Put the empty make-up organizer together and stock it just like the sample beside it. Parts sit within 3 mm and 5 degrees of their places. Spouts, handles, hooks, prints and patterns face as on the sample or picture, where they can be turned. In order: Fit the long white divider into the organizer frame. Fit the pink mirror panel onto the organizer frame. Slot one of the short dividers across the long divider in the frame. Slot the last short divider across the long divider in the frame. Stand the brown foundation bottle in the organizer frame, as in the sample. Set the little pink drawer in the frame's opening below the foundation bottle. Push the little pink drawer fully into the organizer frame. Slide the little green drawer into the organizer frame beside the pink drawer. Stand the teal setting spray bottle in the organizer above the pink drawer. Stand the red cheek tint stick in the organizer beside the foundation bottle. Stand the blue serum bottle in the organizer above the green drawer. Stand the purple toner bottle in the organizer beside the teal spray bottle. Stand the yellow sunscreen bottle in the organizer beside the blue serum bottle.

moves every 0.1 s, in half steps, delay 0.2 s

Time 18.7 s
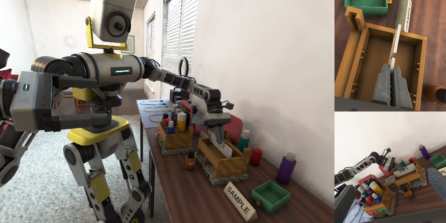C519 R467525333584510553545539420110e391576336 L564588402515582444403500475003e535543501

L500510500
L500510500
L500512500
L500512500
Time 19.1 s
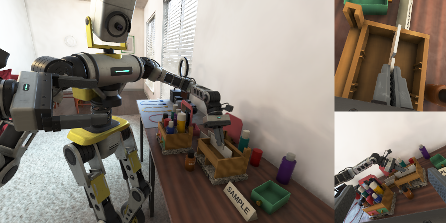C519 R467525333584510553545539420110e391576336 L564590402515582444403500475003e534544501

L500510500
L500506500
L500504500
hold
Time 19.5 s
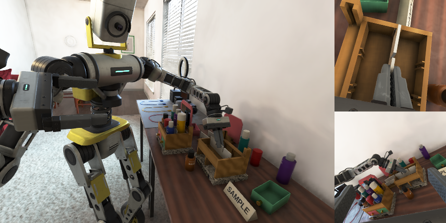C519 R467525333584510553545539420110e391576336 L564592402514582444403500475003e534545501

hold
L500502500500500500513
L500500500
hold
hold
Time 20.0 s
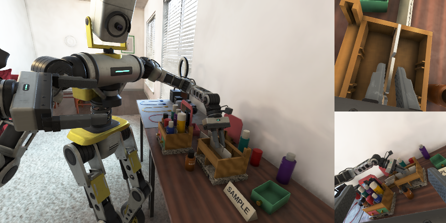C519 R467525333584510553545539420110e391576336 L564593402515582445403500475016e534545501

hold
hold
hold
hold
L499486502500500500503
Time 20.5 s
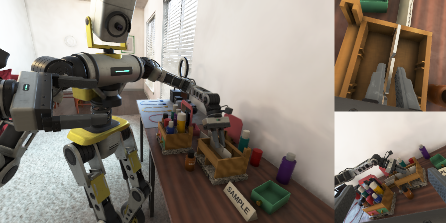C519 R467525333584510553545539420110e391576336 L564592402515582444403500475016e534545501

L501472507
L508454520502494501500
L512446533504488502500
L520458540504476502500
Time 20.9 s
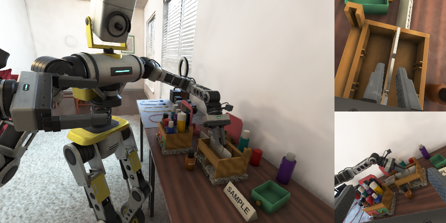C519 R467525333584510553545539420110e391576336 L564589403515582445403500475019e534544502

L525478540505466503500
L525490535507462504500
L522492531507462504500
L519494528507462504500
